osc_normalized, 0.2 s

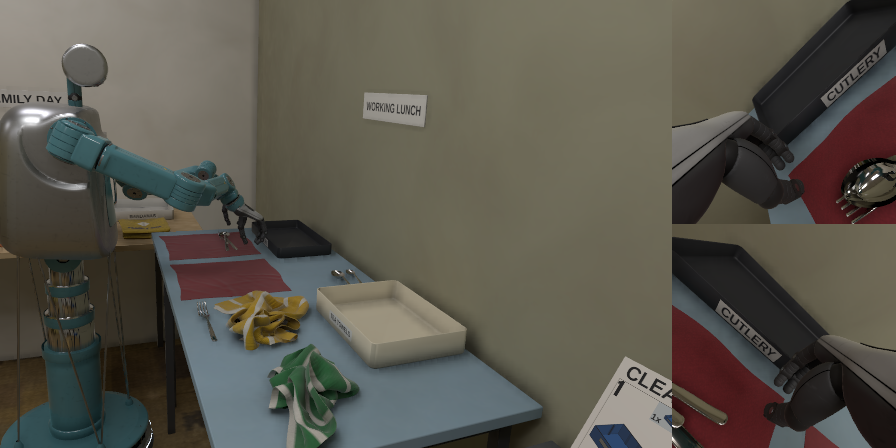R 579 -29 43, 0 0 -100, 100 0 0, 24, tips 15 28 125, 21 66 125, 4 67 125. L 570 216 48, 0 0 -100, -100 0 0, 24, tips 15 -27 124, 21 -66 126, 4 -67 125. Base. Camera 160 -1744 551, 38 89 -24, 92 -38 5

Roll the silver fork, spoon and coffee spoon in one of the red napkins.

[0.001, 0.003, -0.017, 0.000, 0.000, 0.000, 0.50, 0.000, 0.000, 0.000, 0.000, 0.000, 0.000, 0.000, -0.005, 0.006, 0.007, -0.005, -0.035, 0.000, 0.000, 0.000, 0.50, 0.000, 0.000, 0.000, 0.000, 0.000, 0.000, 0.000, 0.000, 0.000, 0.000, 0.000, 0.000]
